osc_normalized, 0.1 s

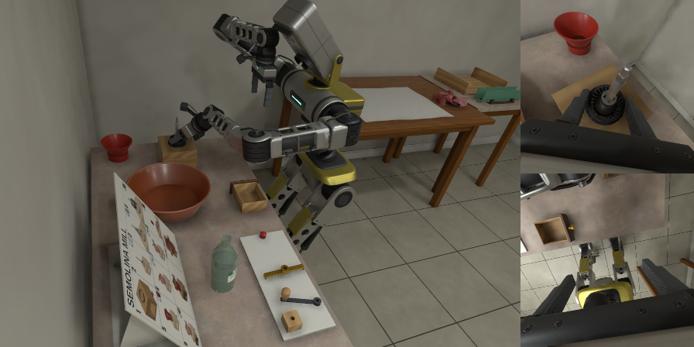R 220 -80 314, 0 0 -100, 0 -100 0, 110. L 498 -181 113, 49 -54 -68, -74 -68 0, 58. Base. Camera 751 1068 856, -37 -73 -57, -92 37 12

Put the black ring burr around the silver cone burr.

[0.000, 0.000, 0.000, 0.000, 0.000, 0.000, -1.00, 0.003, -0.004, -0.004, 0.018, 0.020, 0.000, 0.14, 0.000, 0.000, 0.000]
